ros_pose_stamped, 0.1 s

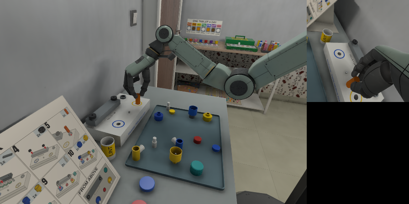R 730 -126 936, -1 1 -100, 88 47 -1, 11, tips 19 40 149, 31 69 150, 8 71 150, -13 52 67. Base. Camera 581 572 1291, 10 -87 -49, -99 -13 4
pose: {position: {x: 0.7299, y: -0.1256, z: 0.9358}, orientation: {x: -0.515, y: -0.857, z: 0.000, w: 0.006}}
gripper: {position: 0.0114}
thumb: {thumb_x: 0.0195, thumb_y: 0.0396, thumb_z: 0.1486}
index: {index_x: 0.0314, index_y: 0.0695, index_z: 0.1501}
middle: {middle_x: 0.0077, middle_y: 0.0707, middle_z: 0.1498}
ring: {ring_x: -0.0134, ring_y: 0.0516, ring_z: 0.0669}
base: {forward: 0.0000, left: 0.0000, turn_left: 0.000}

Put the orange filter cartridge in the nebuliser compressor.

pose: {position: {x: 0.7721, y: -0.1653, z: 0.9397}, orientation: {x: -0.544, y: -0.839, z: -0.002, w: 0.002}}
gripper: {position: 0.0000}
thumb: {thumb_x: 0.0204, thumb_y: 0.0508, thumb_z: 0.1456}
index: {index_x: 0.0300, index_y: 0.0630, index_z: 0.1480}
middle: {middle_x: 0.0075, middle_y: 0.0658, middle_z: 0.1479}
ring: {ring_x: -0.0134, ring_y: 0.0516, ring_z: 0.0668}
